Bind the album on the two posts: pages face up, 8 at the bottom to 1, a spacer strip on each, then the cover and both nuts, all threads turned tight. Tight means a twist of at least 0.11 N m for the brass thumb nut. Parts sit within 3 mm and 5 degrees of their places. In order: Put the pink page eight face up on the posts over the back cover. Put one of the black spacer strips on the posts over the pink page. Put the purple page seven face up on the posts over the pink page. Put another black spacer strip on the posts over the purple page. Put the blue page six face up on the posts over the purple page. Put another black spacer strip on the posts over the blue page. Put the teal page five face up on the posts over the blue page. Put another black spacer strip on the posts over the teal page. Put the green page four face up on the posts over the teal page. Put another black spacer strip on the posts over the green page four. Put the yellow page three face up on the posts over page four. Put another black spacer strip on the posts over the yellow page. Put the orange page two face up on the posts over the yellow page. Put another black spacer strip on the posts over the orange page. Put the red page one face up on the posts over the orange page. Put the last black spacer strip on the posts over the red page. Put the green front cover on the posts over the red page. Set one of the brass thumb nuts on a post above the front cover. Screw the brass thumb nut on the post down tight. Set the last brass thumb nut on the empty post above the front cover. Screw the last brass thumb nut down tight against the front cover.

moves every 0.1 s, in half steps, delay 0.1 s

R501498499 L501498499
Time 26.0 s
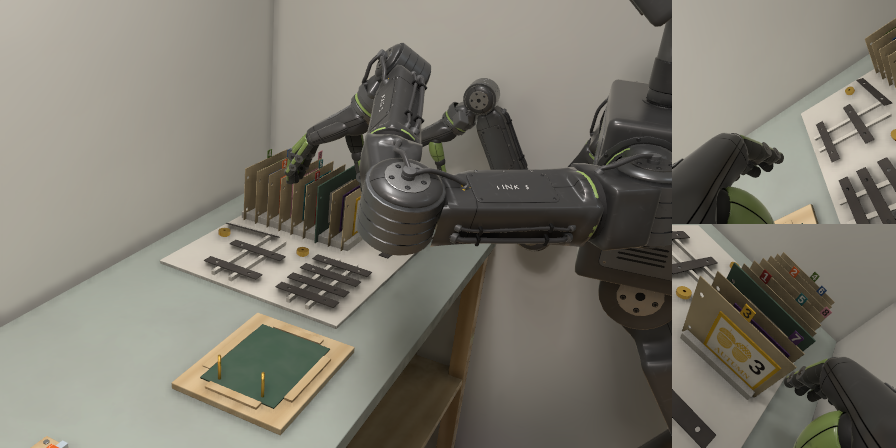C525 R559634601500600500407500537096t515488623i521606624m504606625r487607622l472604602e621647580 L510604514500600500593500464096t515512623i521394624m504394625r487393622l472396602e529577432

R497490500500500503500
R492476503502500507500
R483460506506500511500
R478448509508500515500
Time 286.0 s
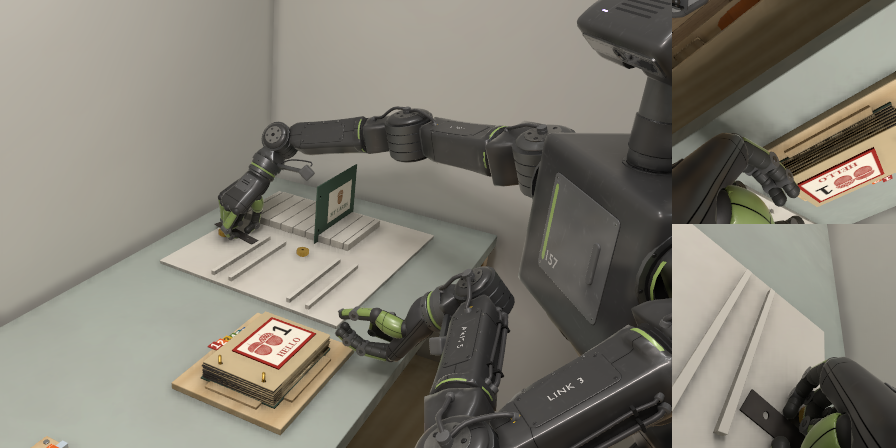C525 R465665584491599508433500426008t518530606i518563608m506544569r491540561l479539555e549599569 L519645474409501542494401489015t515468625i524439626m507438626r490460566l479461560e547629383

R504494498m500500497r500501498l500501498
R504488498
R503470497
R501446496i500495498m500501498r499501499l500501499
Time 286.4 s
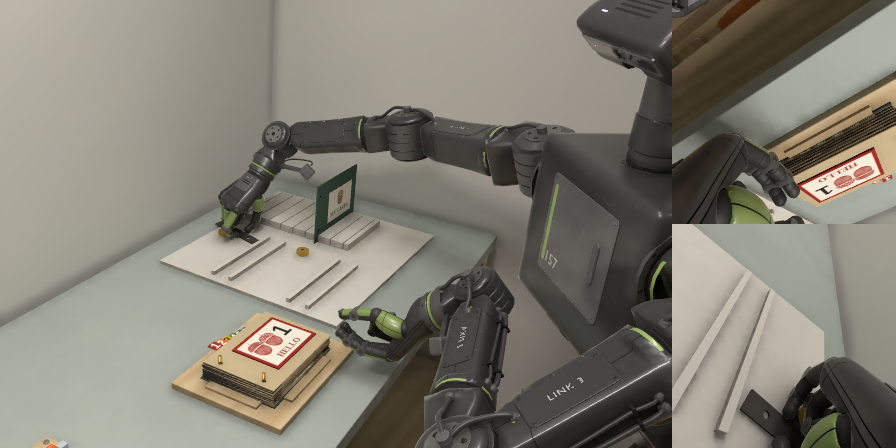C525 R465664584491599508433500426008t518530606i518563608m506544566r491541559l479540553e549598570 L519645474409501542494401489015t515468625i524439626m507438626r490460566l479461560e547629383

R508438474
R515446437500496500500
R522460406500492500500
R527474386499492501500
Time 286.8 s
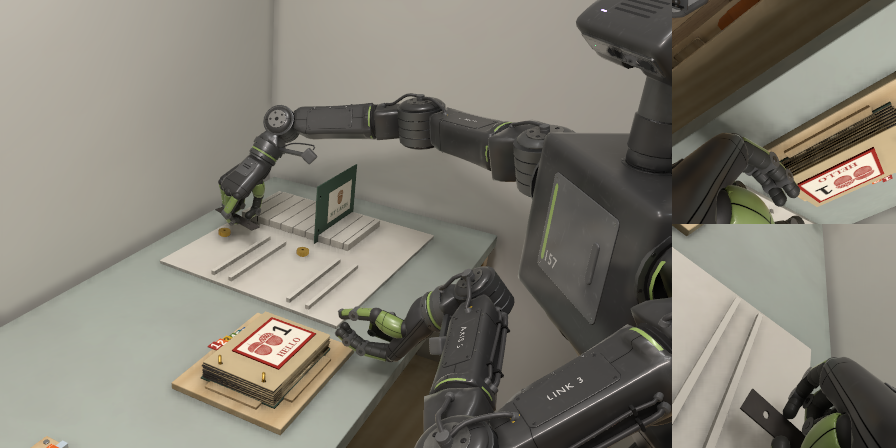C525 R467653576491599508434500425009t518530606i518563608m506545564r490541558l478541552e558592576 L519645474409501542494401489015t515468625i524439626m507438626r490460566l479461560e547629383

R530482377499492501500
R531486373499492499500
R530486374499490499500
R530486374497490500500e499492501
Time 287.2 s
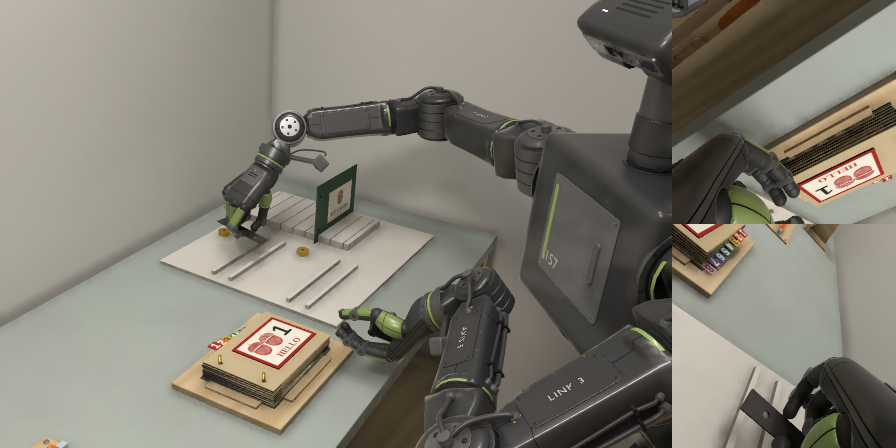C525 R473650550490599508439500421009t518530606i518563608m506545564r490542558l478541552e563591578 L519645474409501542494401489015t515468625i524439626m507438626r490460566l479461560e547629383

R530486374497492500500e490492496
R530484374500492500500e478496491
R530486374500490500500
R530486377500490500500
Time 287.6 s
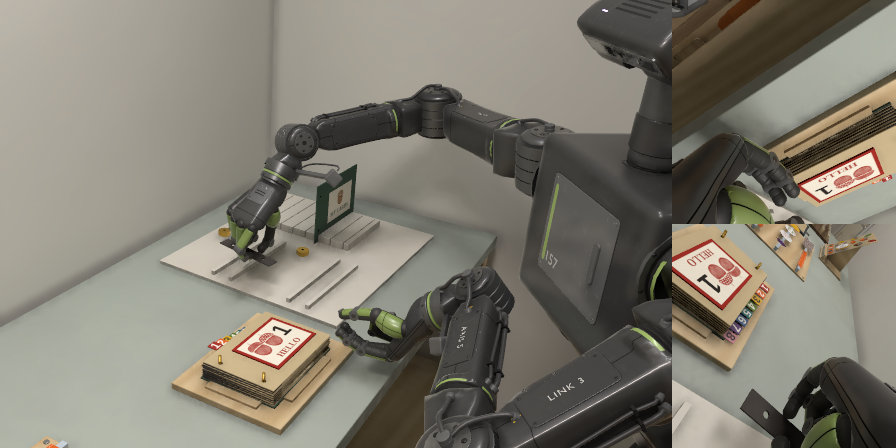C525 R478647523489599507444500417009t518530606i518563608m506545564r490542558l478541552e559590577 L519645474409501542494401489015t515468625i524439626m507438626r490460566l479461560e547629383

R530486377499492499500
R530486374499492499500
R528488376499492501500e442496462
R526492376499492501500e436496454
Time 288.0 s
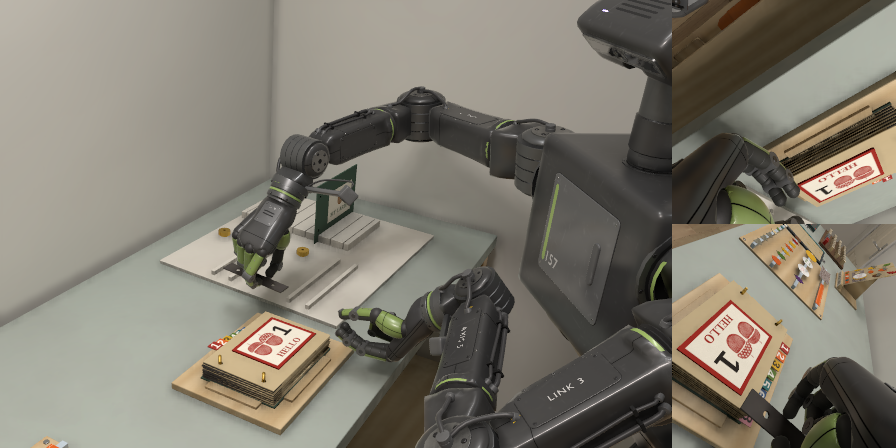C525 R484645496489599506450500413009t518530606i518563608m506545564r490542558l478541552e548590570 L519645474409501542494401489015t515468625i524439626m507438626r490460566l479461560e547629383

R518498375499494499500e427504437
R509510379499496499500
R499514392
R496520417500500500500
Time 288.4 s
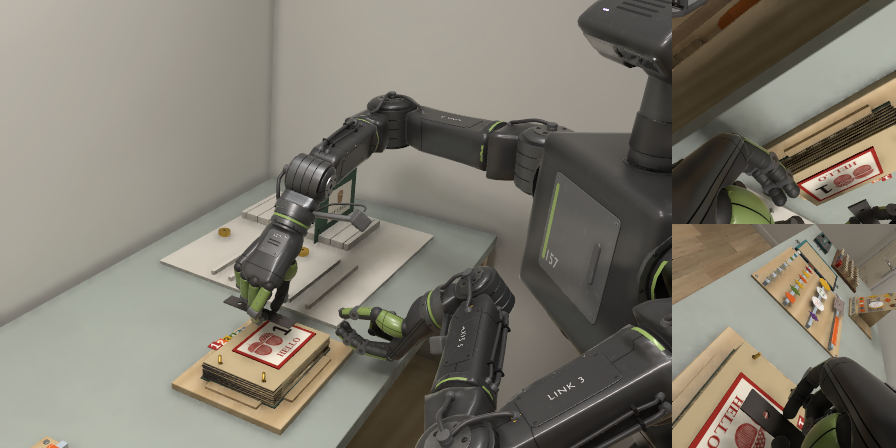C525 R487646469489599504454499411009t518530606i518563608m506545564r490542558l478541552e533592555 L519645474409501542494401489015t515468625i524439626m507438626r490460566l479461560e547629383

R495512444
R498504473
hold
hold
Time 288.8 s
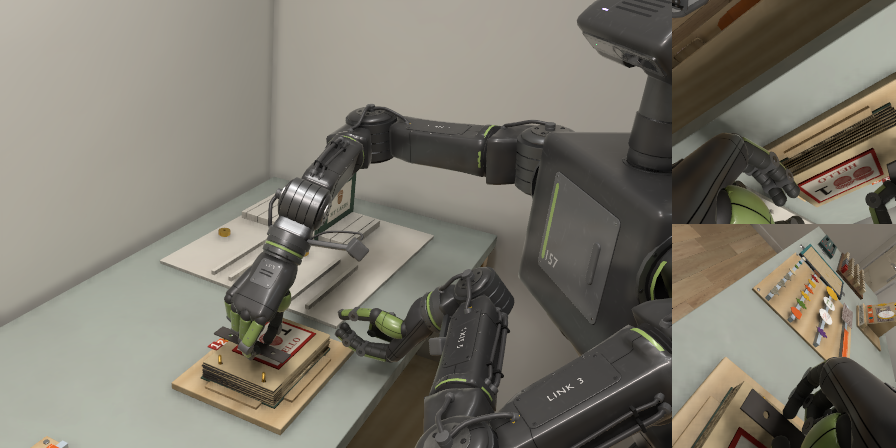C525 R486648459489599505453499412009t518530606i518563608m506545564r490542558l478541552e528594549 L519645473409501542494401489015t515468625i524439626m507438626r490460566l479461560e547629383

hold
R503498497
hold
R498504487499496501500
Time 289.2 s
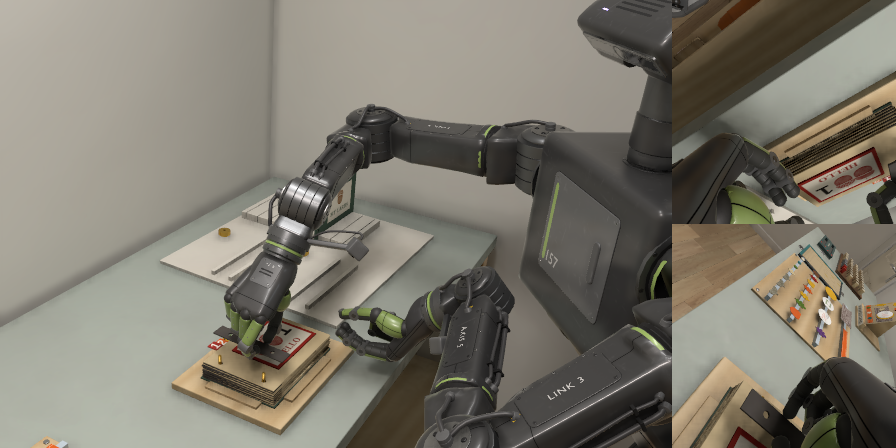C525 R486648459489599504453499411009t518530606i518563608m506545564r490542558l478541552e528594549 L519645474409501542494401489015t515468625i524439626m507438626r490460566l479461560e547629383

R491510475497494503500t500503499i501494497r500501499
R488512472496494502500
R491508478496494502500
R497506486499496501500
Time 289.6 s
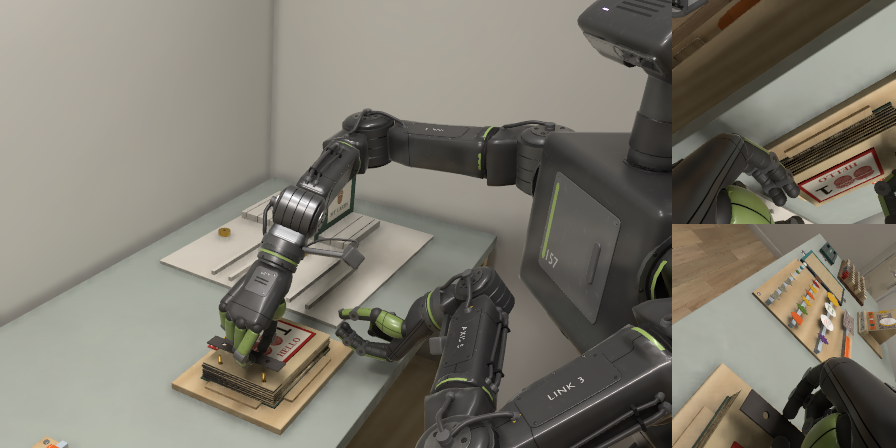C525 R483651455488599502457497410009t518530607i518563608m506545564r490542557l478541552e526596546 L519645473409501542494401489015t515468625i524439626m507438626r490460566l479461560e547629383

R501506493
R501508499
R503508500
R503512500
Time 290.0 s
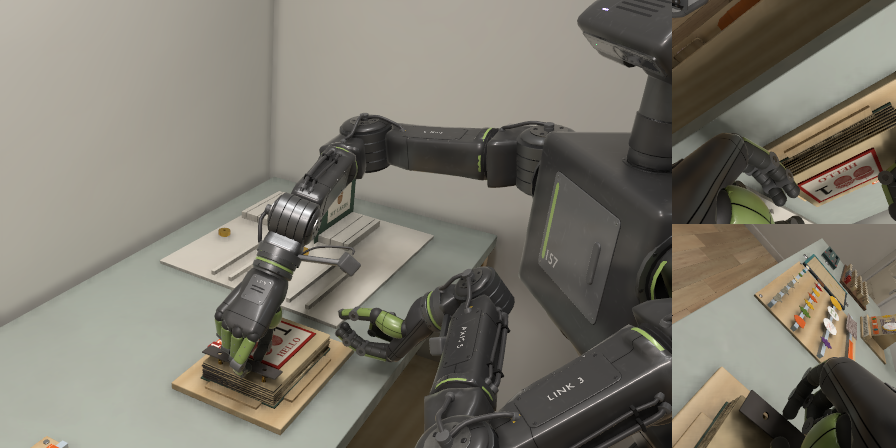C525 R483653454488599501458496409009t518530607i518562608m506545564r490542557l478541552e526597545 L519645474409501542494401489015t515468625i524439626m507438626r490460566l479461560e547629383

R501516499
R501512499
hold
hold
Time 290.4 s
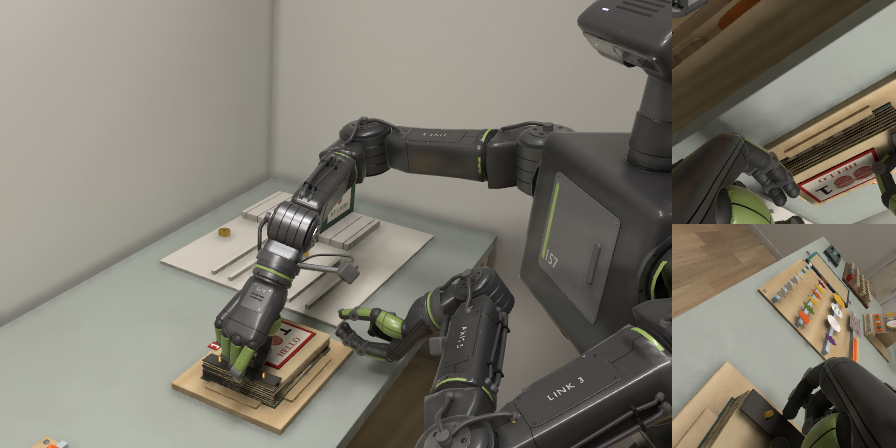C525 R483656454488599501458496409009t518530607i518562608m506545564r490542557l478541552e526598545 L519645474409501542494401489015t515468625i524439626m507438626r490460566l479461560e547629383

R504496498i501496498
Rt500501499i500498499
R501494499t500499500i500501500
R501492499t500497501i500503500
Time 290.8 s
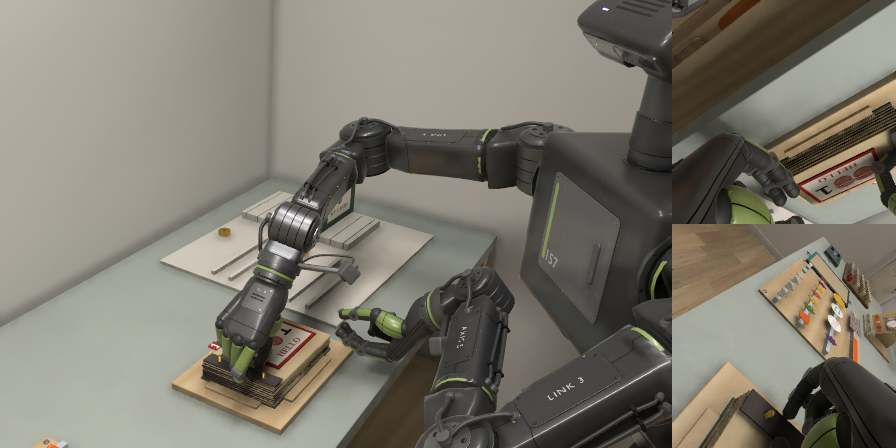C525 R483655454488599501458496409009t518530607i518563608m506545564r490542557l478541552e526598545 L519645474409501542494401489015t515468625i524439626m507438626r490460566l479461560e547629383

R501480499t499495500i499505500e497486500
R503468497t499494500i499507500m500499504r500499502l500499502e497476503
R503460497m500500506r500499504l500499504e497480500
R503462500t500498499m500500506l500499503
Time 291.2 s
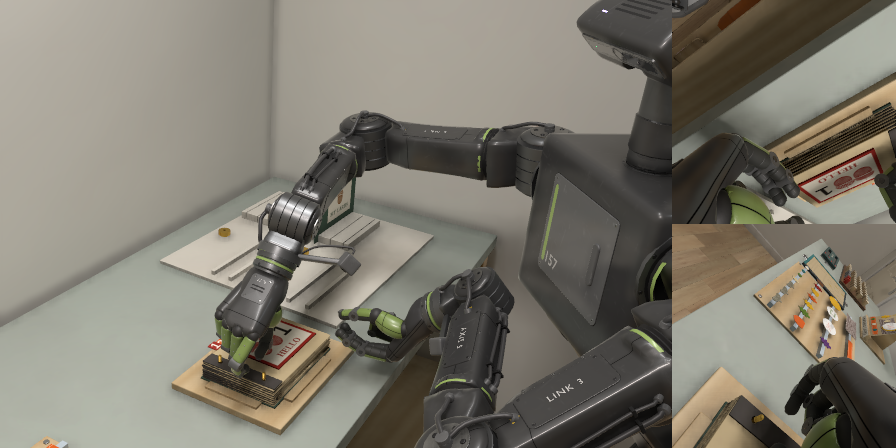C525 R483650454487599501458496409018t517523607i517569608m506544567r490541559l478540554e526594545 L519645474409501542494401489015t515468625i524439626m507438626r490460566l479461560e546629383

R503476500m500500506l501498503
Rr500500502l501499503
Rr500500502l501499503
Rm500500501r500500502
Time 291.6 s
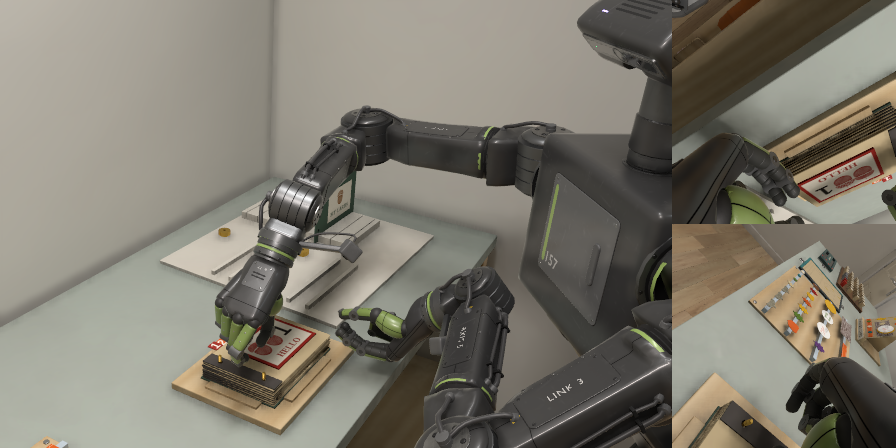C525 R483647454488599501458496409019t517523606i517570608m506544573r490541563l479539558e526593546 L519645474409501542494401489015t515468625i524439626m507438626r490460566l479461560e546629383

Rm500500501r500500502l500500502
Rr500500502
hold
Rr500499501
Rr500499501
R501498499
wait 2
Rt500500501i500501502m500500501
Rt501495509i500508511m499501512
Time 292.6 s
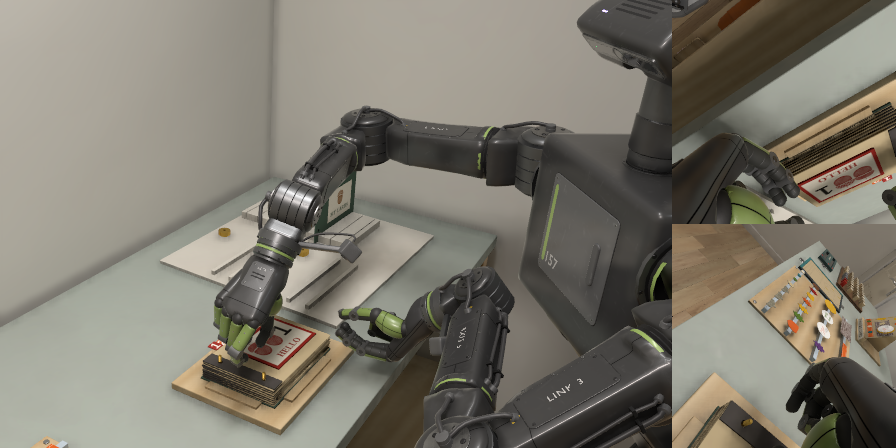C525 R483647454488599501458496409020t517523607i517571609m506544575r490540566l478539560e526593546 L519645474409501542494401489015t515468625i524439626m507438626r490460566l479461560e546629383

Rt502483517i501522517m498514535
Rt499472515i504529513m499537546
Rt500472507i506521505m501557536
Rt498481501i506509501m502542517
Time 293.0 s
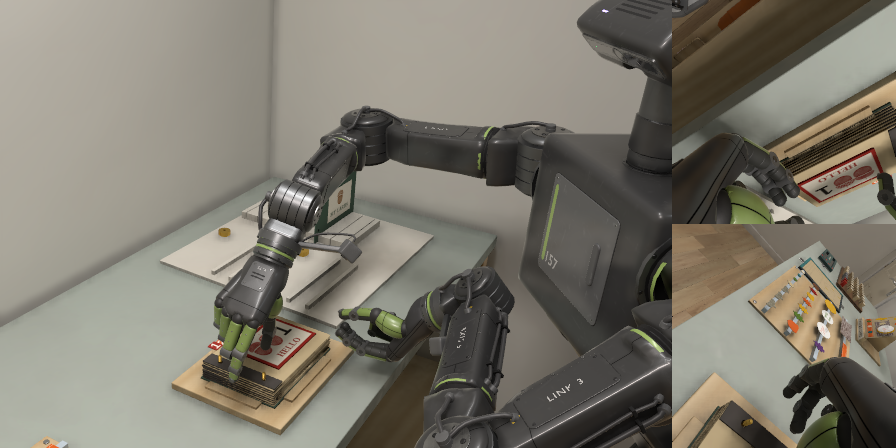C525 R483647454488599501458496409078t517497624i520600625m505578623r490540566l478539560e526593546 L519645474409501542494401489015t515468625i524439626m507438626r490460566l479461560e546629383

Rt498491499i504505499m501527502
Rm500512499
Rm500507499
R506494514t499512502i500486501m500489500
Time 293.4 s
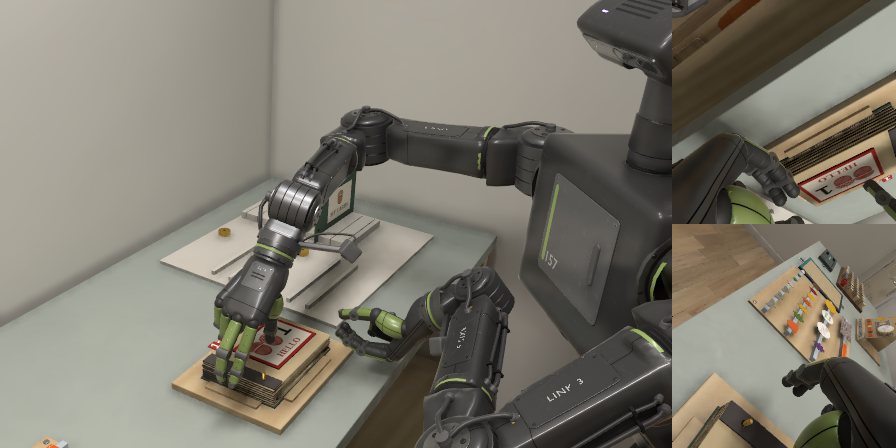C525 R483647454488599501458496409096t515488623i524605624m506606625r490540566l478539560e526593546 L519645474409501542494401489015t515468625i524439626m507438626r490460566l479461560e546629383

R513484545t500511501i500485501m500488500
R520474576t500514500i500487500m500489499
R525468600t500510500i500489500m500489500
R526466609t500512500i500488500m500488500
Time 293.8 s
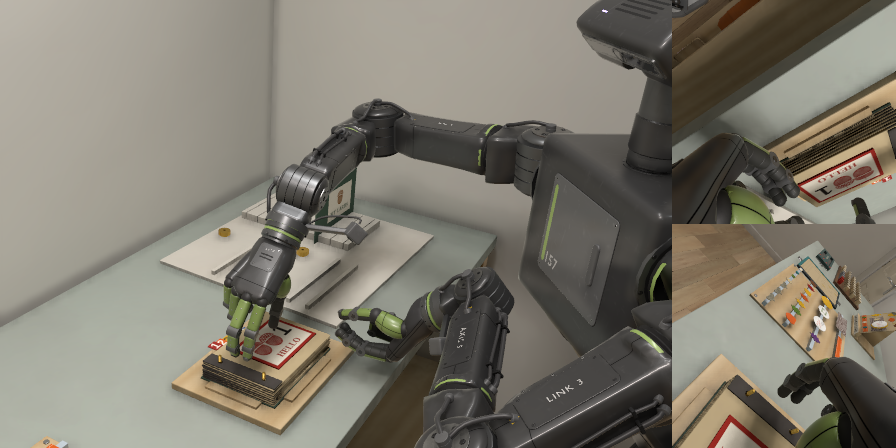C525 R486643469487599501458496409071t515503624i524587625m506591625r490540566l478539560e535591558 L519645474409501542494401489015t515468625i524439626m507438626r490460566l479461560e546629383

R528464611t500513500i500488500m500488500
R529464612t500511500i500488500m500488500
R528466611501502499500t500510500i500488500m500488500
R526466612501506499500t500509500i500488500m500488500
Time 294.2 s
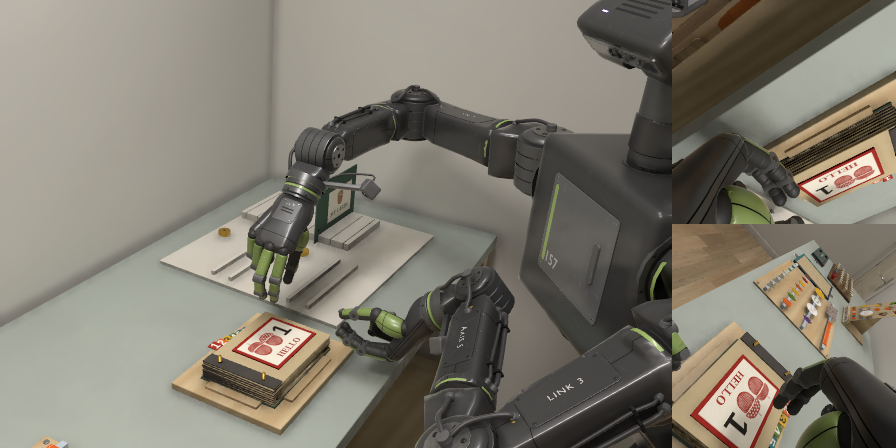C525 R492635494487599501458496410041t515517625i524571626m506575625r490540566l478539560e554589574 L519645474409501542494401489015t515468625i524439626m507438626r490460566l479461560e546629383

R526468612499512499500t500510500i500494500m500488500
R528470614499518499500t500510500i500495500m500495500
R528474614499526499500t500504500m500495500
R528476614499532499500t500504500
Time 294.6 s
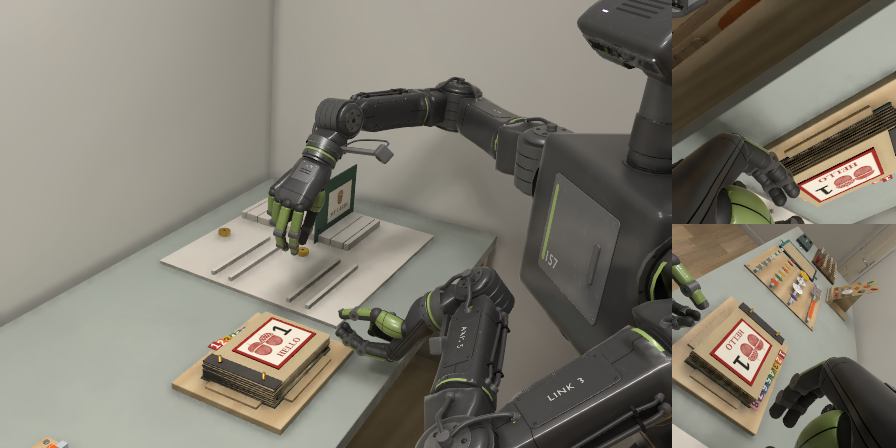C525 R498629519488599502446495416021t515528625i524563626m506565625r490540566l478539560e576586583 L519645474409501542494401489015t515468625i524439626m507438626r490460566l479461560e546629383

R528478614499540499500t500502499i499498499m500498499e594496517
R525480614499546499500t500507498i499496499m500497499r500500497l501501498e589502510
R527482615497554497500t500502500i500499500m500499500r500500501l500501500e586504504
R526484612497558497500t500504499i500498499m500497499r500500499l500501499e579502497
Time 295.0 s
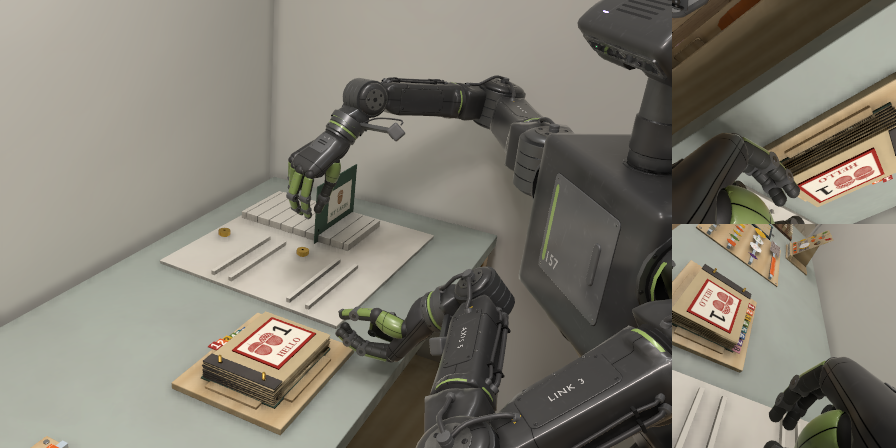C525 R503625545490599503420494440013t515533623i523560625m506561625r490540565l479539558e596586585 L519645474409501542494401489015t515468625i524439626m507438626r490460566l479461560e546629383

R525488605497560497500t500504499r500500497l500500497
R523492598497562497500t500499501i500502501m500501501r500500501l500500501
R520492596496564499500r500500502l500500501
R520492593496562499500r500500502
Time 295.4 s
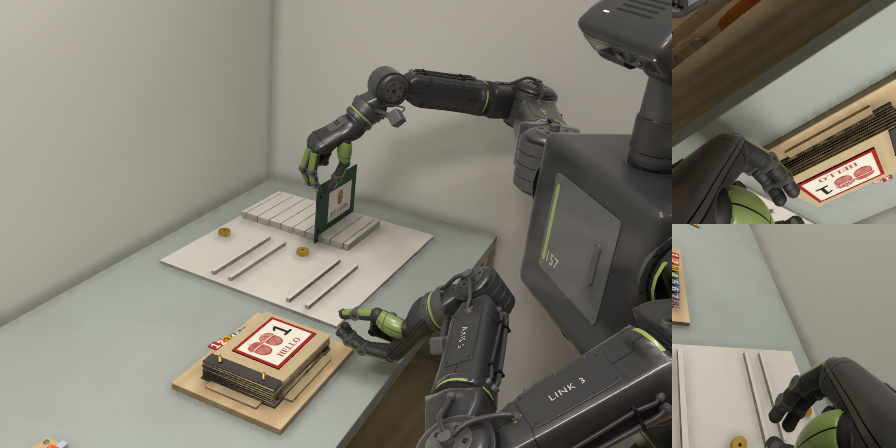C525 R508624568493600503402494483014t515532624i523562626m506561625r490540565l478539559e609585584 L519645474409501542494401489015t515468625i524439626m507438626r490460566l479461560e546629383

R521492591497562497500t500499500r500500501l501500501e530500495
R521492591499562499500
R520492590499562499500
R518494580497554497500
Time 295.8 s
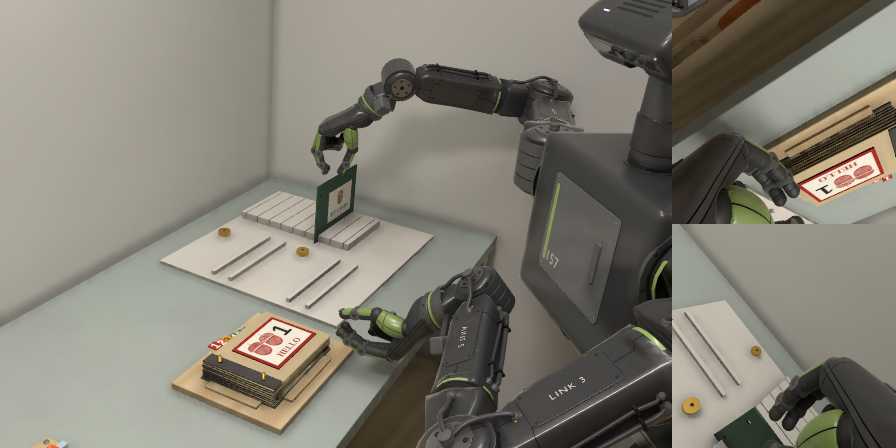C525 R513623588496600503404495529016t515532624i523562626m506562626r490540566l479539560e614584582 L519645474409501542494401489015t515468625i524439626m507438626r490460566l479461560e547629383

R515494563499544499500
R510494539499528499500
R505496515500512500500
hold
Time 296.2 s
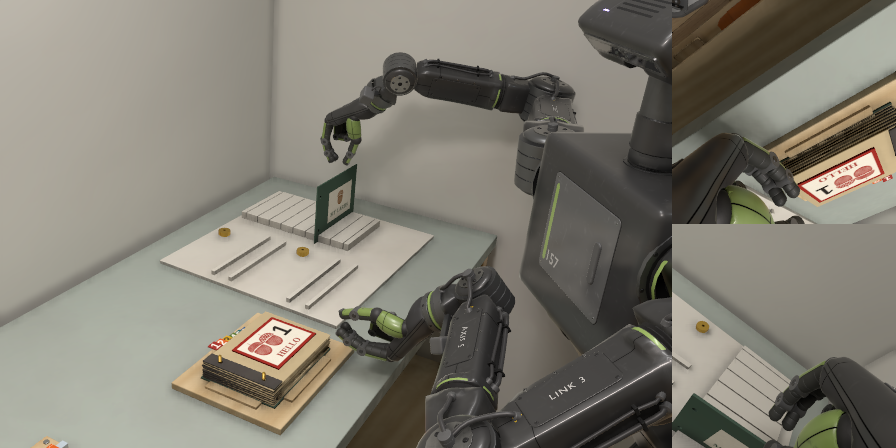C525 R515622598497600501413496550016t515531624i523562626m506562626r490540566l479539560e614583582 L519645474409501542494401489015t515468625i524439626m507438626r490460566l479461560e547629383

hold
hold
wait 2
R497496497
hold
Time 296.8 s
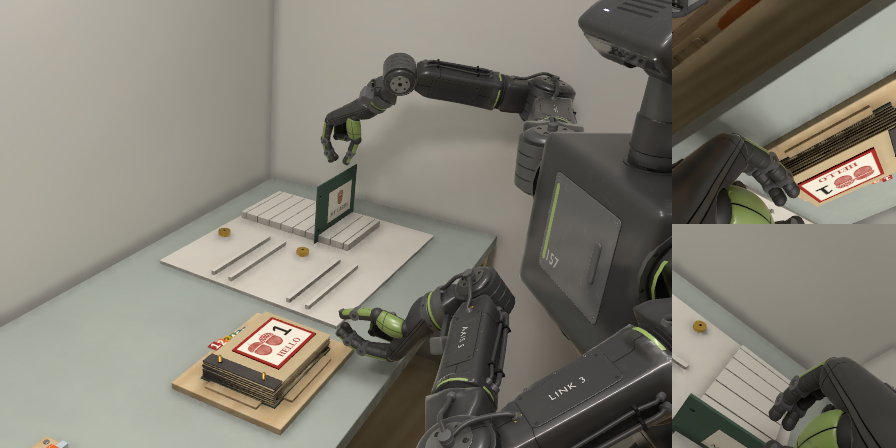C525 R515622598497600502413496550016t515531624i523562626m506562626r490540566l479539560e614583582 L519645474409501542494401489015t515468625i524439626m507438626r490460566l479461560e547629383

R500498497
hold
hold
R501522496503500506500t500501500i500498499m500499499
R503544494506500511500t500505499i500496499m500497499r500500499l500500499
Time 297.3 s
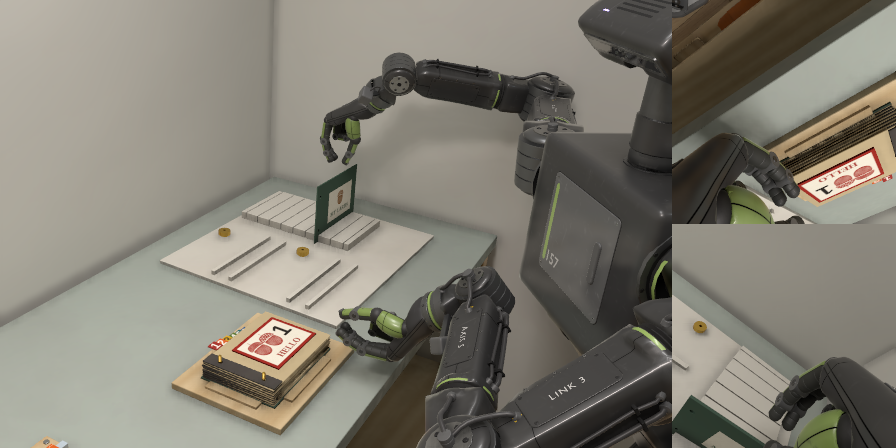C525 R515623598496600502413495550016t515531624i523562626m506562626r490540566l479539560e615583582 L519645474409501542494401489015t515468625i524439626m507438626r490460566l479461560e547629383

R505546494506500508500t500502500i500498500m500498500r500500499l500499500e521510495
R503536494t500504499i500498499m500498499l500500499
R500522497t500502500i500496500m500496500r500500501l500500501
R499508499t500503500
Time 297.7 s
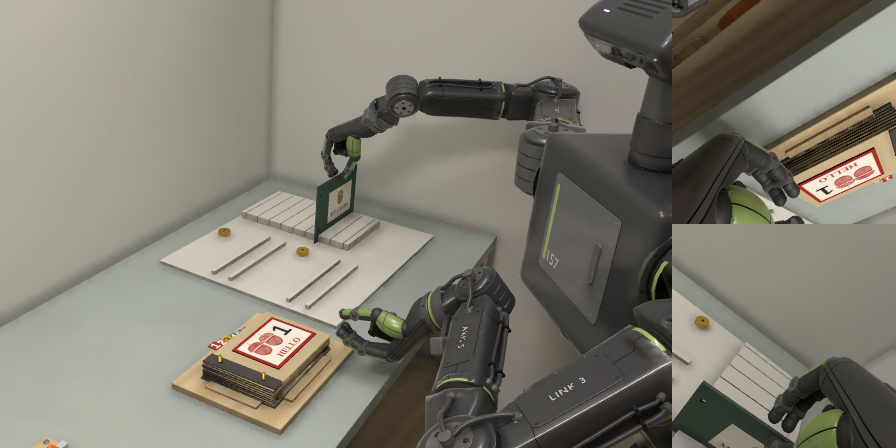C525 R515632597492600505414490549009t515535624i523559625m506559625r490540566l479539559e617584582 L520645474409501542494401489015t515468625i524439626m507438626r490460566l479461560e547629383

R501500499t500502501m500497501
Rt500503500i500496500m500496500
Rt500503500i500496500m500495500
Rt500504500i500495500m500495500
